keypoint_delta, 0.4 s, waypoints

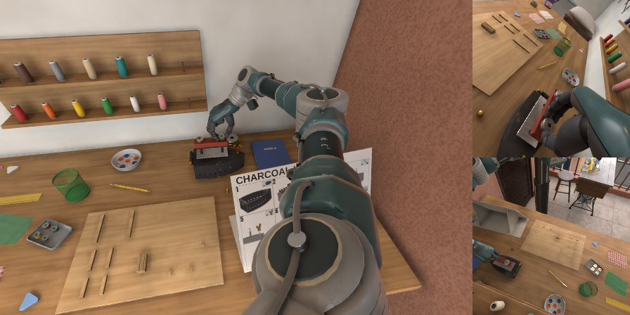R -51 526 641, 0 100 -1, -98 0 -19, 18, tips 14 32 123, 24 65 125, 6 65 125, -10 43 56, -22 42 50. Base. Head -60 45. Camera 705, 0 71 71, 100 0 0

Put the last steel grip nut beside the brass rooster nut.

R501501498486500487516501514t503512497i499494498m500493498r500499500l501500500 B500500500
